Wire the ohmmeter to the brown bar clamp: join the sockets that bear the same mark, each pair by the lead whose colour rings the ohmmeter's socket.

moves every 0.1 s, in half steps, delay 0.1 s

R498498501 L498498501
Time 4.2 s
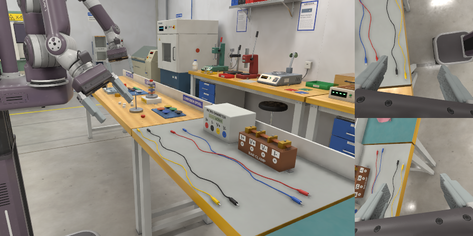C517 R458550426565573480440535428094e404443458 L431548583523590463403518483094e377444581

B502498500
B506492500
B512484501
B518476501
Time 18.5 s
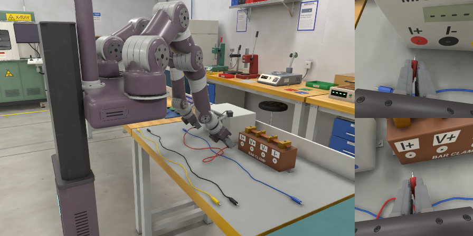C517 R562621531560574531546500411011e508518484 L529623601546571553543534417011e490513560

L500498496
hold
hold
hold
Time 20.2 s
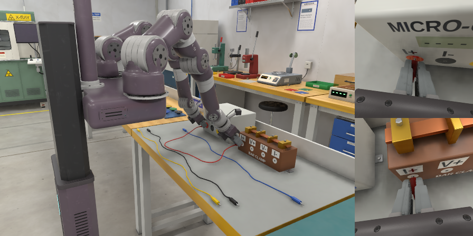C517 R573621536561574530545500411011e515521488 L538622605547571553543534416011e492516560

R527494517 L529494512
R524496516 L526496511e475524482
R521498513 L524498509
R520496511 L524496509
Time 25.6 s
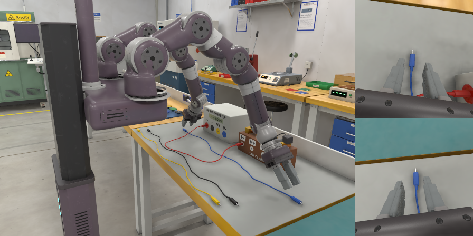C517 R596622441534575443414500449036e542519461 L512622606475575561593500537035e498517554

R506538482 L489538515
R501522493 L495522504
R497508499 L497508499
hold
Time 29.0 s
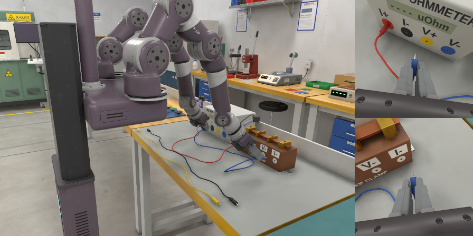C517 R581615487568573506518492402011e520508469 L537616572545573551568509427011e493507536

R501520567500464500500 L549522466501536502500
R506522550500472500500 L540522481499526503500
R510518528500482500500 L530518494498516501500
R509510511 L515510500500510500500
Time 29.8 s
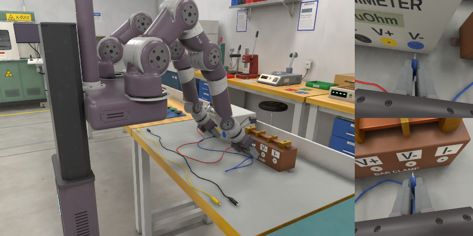C517 R582621503563574523544490411011e521516471 L550622565556574537544511411011e494513536

R515498509501498502500 L515496511
R517498510 L515496511
R515498509500500500500 L514498507
R516496506 L516496506502500499500
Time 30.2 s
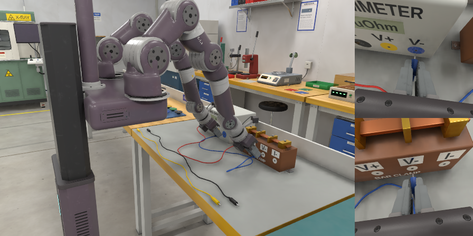C517 R584621505562575524545491411011e522516471 L552622566556574537544511411011e495514537

R517496508 L517496508501500497500
R520494511503500497500 L519494509502500495500
R523490512504500494500 L523492512
R523488512503500492500 L525490513504500494500
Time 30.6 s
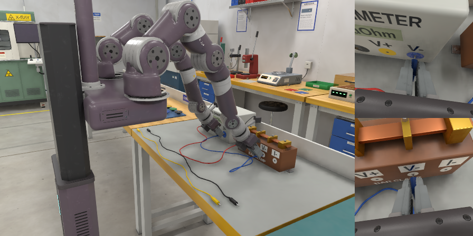C517 R587621506562575524545491411011e524518472 L555622568556574537545511411011e496515538

R526488515 L527488512
R526492515 L530490513
R529494516 L530494513503500492500
R529496516 L530498513
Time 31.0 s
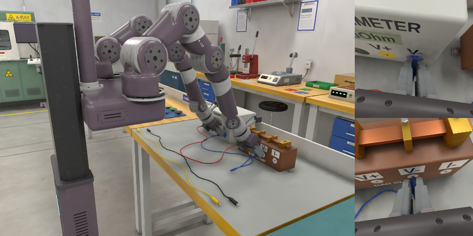C517 R588621506563574523544491411011e524518472 L556621568556574538545512411011e496516538

R526498515 L528500514
R521496513 L525496513
R518494512 L517494508501500497500
R506494504502500499500 L505496502500500500500
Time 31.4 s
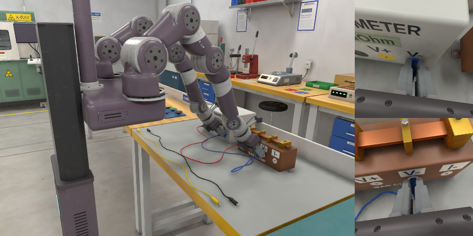C517 R589621507563574524544491411011e525519472 L557622569557573538545511411011e496517538

R493496499501500502500 L494496496499500503500
R490496498 L491498495
L491498495
hold
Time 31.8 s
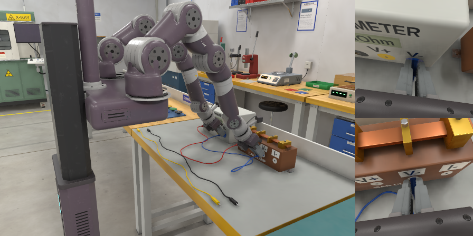C517 R589621507563574523544491411011e524517472 L557622569556574538545512411011e496515538

hold
R492496497498498501525 L491498495500500500524
hold
hold
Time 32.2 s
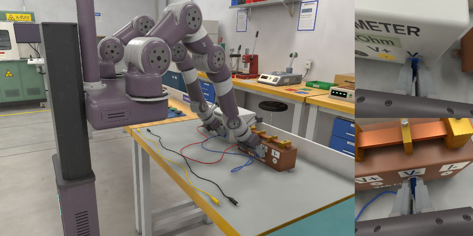C517 R589621506562575523544491411025e524517472 L556622568556574538545512411026e496515538

hold
R495492498502502499500 L495490498498498501500
R486474493502506499500 L482472494498494501500
R476462484500512500500 L469460494499486498500
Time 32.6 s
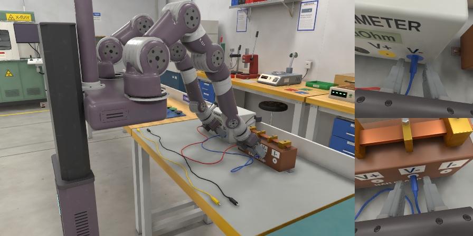C517 R587620506562575523544491411036e523517472 L555621568556574538545511412035e496514537

R470462476501522502500 L456462499499474498500
R465468469503532501500 L447468508497464497500
R465476463503536501500 L439476515497460497500
R461482456503534501500 L432482518497460499500
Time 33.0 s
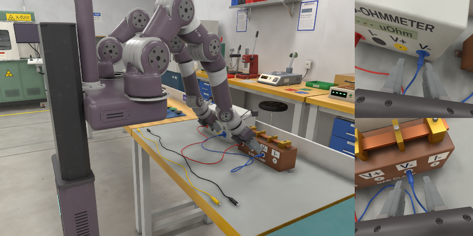C517 R582613502565574515531492405036e520508473 L547614568550574546560509420035e495506535

R457486451503534501500 L423486524497462499500
R453488446503534501500 L414488528497460497500
R451490441503536501500 L406492529497460497500
R448494435501536502500 L399494533497460499500
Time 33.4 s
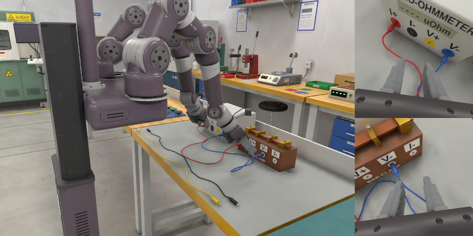C517 R573610492566575501507495400036e516502474 L532610573537574556580506440035e492500535

R446496434501536502500 L394496537497460499500
R442500431503534501500 L393500539499460498500
R441502428503534501500e487490499 L388502539499462498500
R439504424503534501500 L387504540497462499500
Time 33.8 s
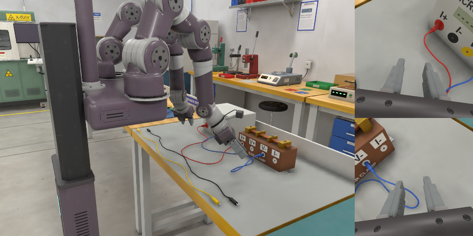C517 R562609479564576486481497402036e512499473 L510610580521575562593503464035e487498539

R439506424503536501500 L387506540497462499500
R438510422501536502500 L387510540497464499500
R439512424501534502500 L388510539499464498500
R441514428503534501500 L390514538497462499500
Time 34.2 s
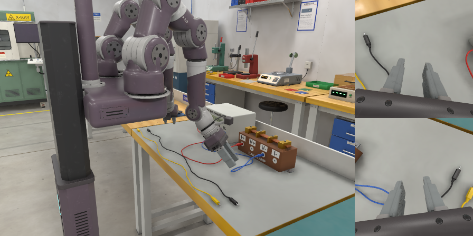C517 R549611463558577472457499410036e509498472 L487611588506577564599501490035e480498548

R447518433503534501500 L396518536497462499500
R461518449503530501500 L419518528497466499500
R476516469501522502500 L451516517500472500500
R487510486501514502500 L476510506500482500500
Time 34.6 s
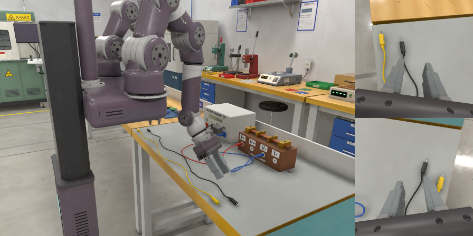C517 R539614449549578461437501422036e508500470 L467615596490578562599500516035e471500558

R495506493 L492504501
hold
hold
hold
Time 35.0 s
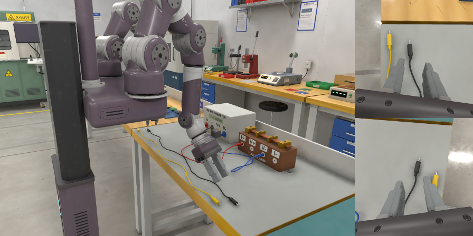C517 R537616448546578458432500426036e508502471 L464617597486578561597500523035e471502559

R511506485500510500500 L492506512500494500500
R522514471500520500500e544516496 L486514528500488500500
R525518467500528500500 L484518533500482500500
R522518471500532500500 L485520530500478500500
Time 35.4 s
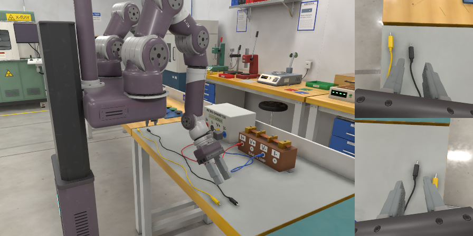C517 R539618445543578455427500431036e513503470 L462618599483578560596500528035e470504561

R518518475500532500500 L483522527500476500500
R514522477499530498500 L484526524502478499500
R512534477499522498500 L487534521502486499500
R511542480500514500500 L491540515
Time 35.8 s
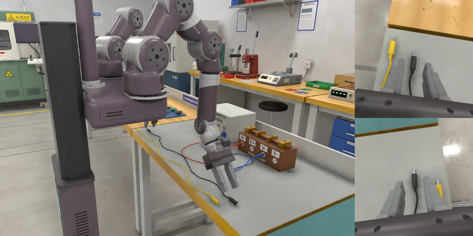C517 R544622439531578446413500450036e521508468 L459624606473578556590500543035e470509566

R507536486 L494530507
R501522493e513522501 L498516501500500500500e500512504
R499510498
L499502498
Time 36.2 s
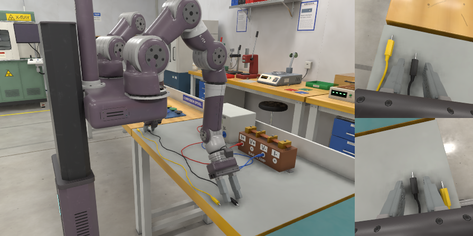C517 R546630437527578444410500456036e525515467 L458630608472578556589500545035e470516568

R499500498502500499500
R499500498502500499464 L499502498500500500464
hold
L499502498
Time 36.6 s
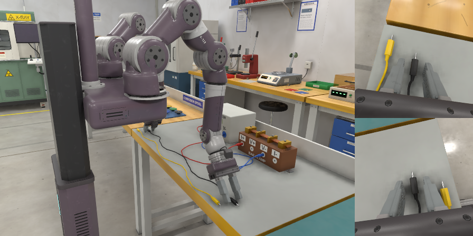C517 R545630436528578444410500456033e525515467 L458630608471578556589500545034e470516568

R502502499
hold
hold
R500480500500496500500 L502482499500506500500
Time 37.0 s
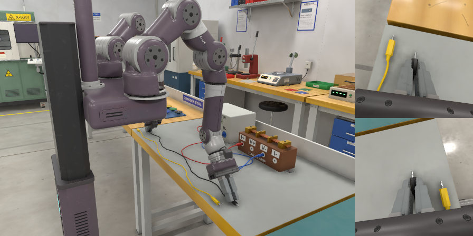C517 R545630436528578444410500456012e525515467 L458630608471578556589500545011e470516568

R501462502498490501500 L503462497500512500500
R502454504496480502500 L506454493502520504500
R502458506496470500500 L509458492503530507500
R507466510496464500500 L518464490503534507500
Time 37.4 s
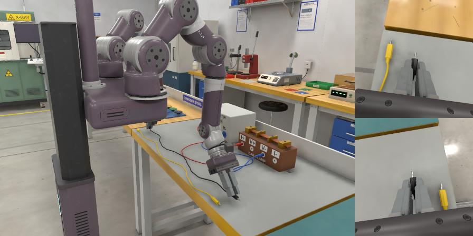C517 R546624437532578446414499449012e524509467 L459624608475577558593501538011e469510567

R511474515494464502500 L523472488503536507500
R514478522494464502500 L531478487503536507500
R517480525494464501500 L539480485503536507500
R521482528494464501500 L542482482503536507500
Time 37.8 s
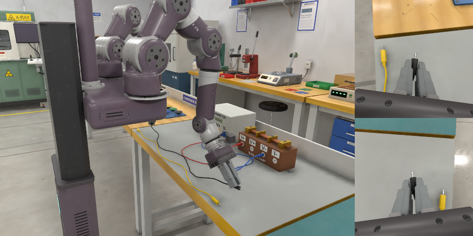C517 R548618441544577453431496428012e520504467 L464618606487575565599506512011e469505564

R522486532496464502500 L547484482503536507500
R527488537496464502500 L552488480503536507500
R529490538496464502500 L559490479502536506500
R531492541494464501500 L563492480502536506500
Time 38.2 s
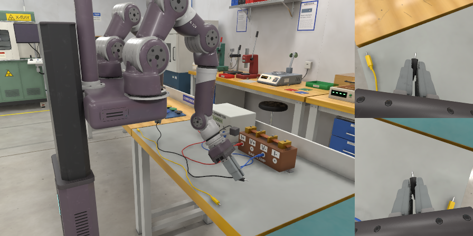C517 R553615448555575464452492412012e518502467 L474615602501573568598512486011e472503559

R534492544496462500500 L567494480502536506500
R538494549496462502500 L573494477503536507500
R540498553496464502500 L577496476503538507500
R543500554496464502500 L581498476502538506500
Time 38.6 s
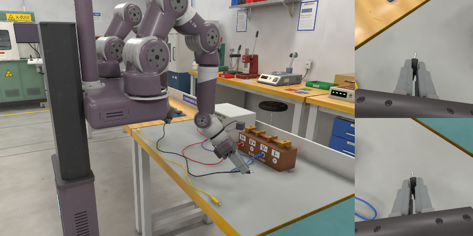C517 R561613458562575477478488403012e519501468 L489614598515572568591518461011e477503555

R543500555496464502500 L584502477501536506500
R547502558496464502500 L588504477501536506500
R549506559496464502500 L593506478502536506500
R552510560496462502500 L593508480502536506500
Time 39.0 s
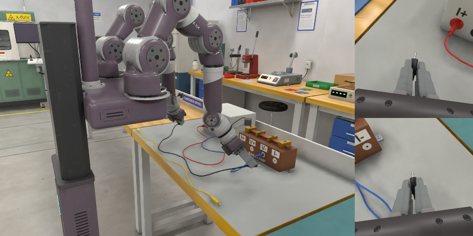C517 R570614470566575491504484401012e521502468 L507615593528572563576523439011e482504551

R552512560496462502500 L594512481503538507500
R553516558496464502500 L591516485501538508500
R551520552496466502500 L585520490501536506500
R541522541496472502500 L565520498502526504500
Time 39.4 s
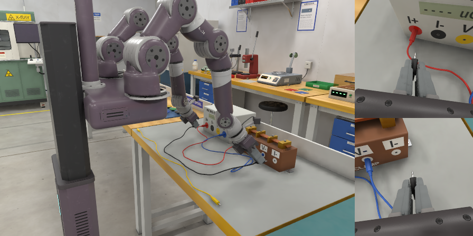C517 R582617482565576506530481407012e526507468 L527618590540573555555529422011e488508549

R530518524498482501500 L540518502501516502500
R515510509500492500500 L519510503500508500500
hold
hold
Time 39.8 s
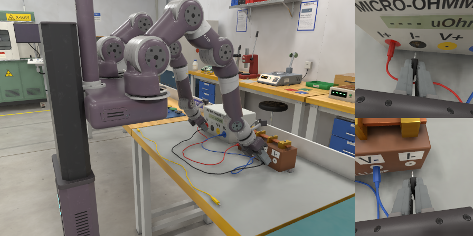C517 R589621489563576513544479412012e530512468 L537622590546574550543530415011e490513549

L497498499500500500500
R500498500 L500498500
R507498506 L508498503
R515498509 L515500504
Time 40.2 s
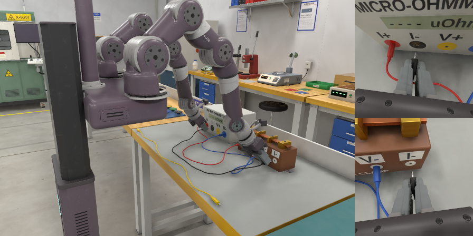C517 R589621489563576513544479412012e530512468 L537622590546574549543530415011e490513550

R517498508 L515500504
R514498507 L516498506499500498500
R515496509 L516496506
R517496508 L517496508
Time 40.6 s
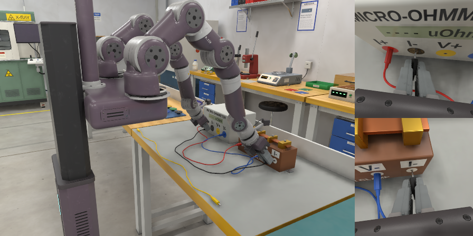C517 R593621491563576513544479412012e531513468 L541622591546574549543530415011e491514550

R522494510503498497500 L519494509501500497500
R522492510504498494500 L523492512502500495500
R523490512503500492500 L524490511504500494500
R525490513 L528488514
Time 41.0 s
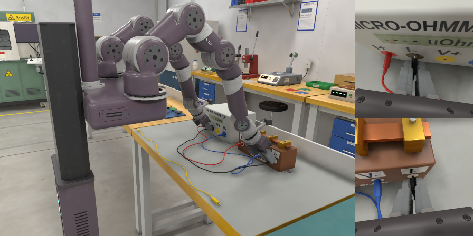C517 R595621492563576514544480413012e532515469 L543622592546574549544529415011e492515550

R528490514 L528490514503502492500
R528494514 L529494516
R526496515 L528498514
R523498512
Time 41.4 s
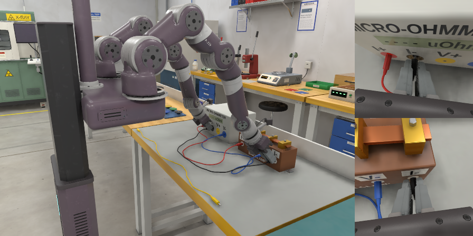C517 R596621492563576514544479412012e533516469 L543622592546574549544529415011e492516551

R522496510
R519494509 L519496509503502497500e494508496
R508496503500500500500 L506496504502502499500
R495496498499500503500 L495498498499502503500
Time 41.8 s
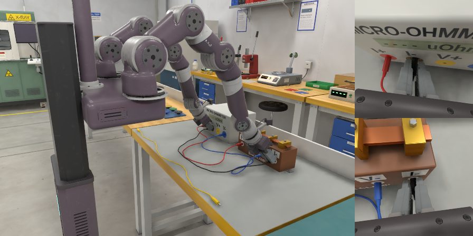C517 R596621492564576514544479412012e533516469 L544622593547573550544529415011e492517550

R492498497 L492498497
hold
hold
R494498496500500500524 L494498496501500502524
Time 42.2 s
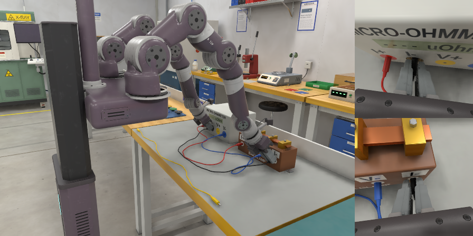C517 R596621492563576513544479412012e532514469 L544622593546574549543529415011e491516550

hold
L495498498500500500500
hold
R497496499 L497496499
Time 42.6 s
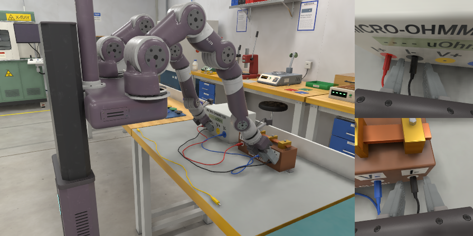C517 R595621492563576513544479412036e532514469 L543622592546574549543530415035e491516550

R489480496500504500500 L491480493500496500500
R477464492502510499500 L477464488499490498500
R468460486504520500500 L465460489498478494500
R460464478504530500500 L455464491495468493500
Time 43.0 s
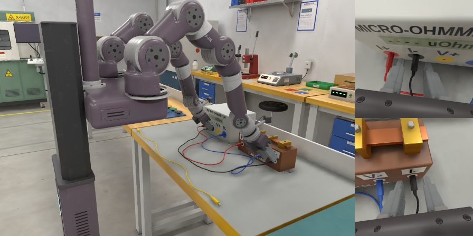C517 R593618491564576512541480411036e531510469 L541618591545574550546529416035e491511549

R456472473504536500500 L446472495495464493500
R451478471506538498500 L437478501496462491500
R446484466506540498500 L427484503496460491500
R440488462506540499500 L419486504497460493500
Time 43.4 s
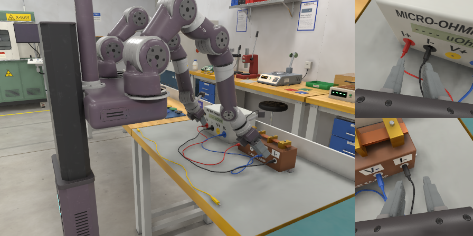C517 R584611486565576500518484403036e526503472 L531612590536573558566523429035e489504546

R434490459506538499500 L411490506497462493500
R428492455504538500500 L405492506495462493500
R424496454504538500500 L397494507495460493500
R420498451506538499500 L393498509497460493500
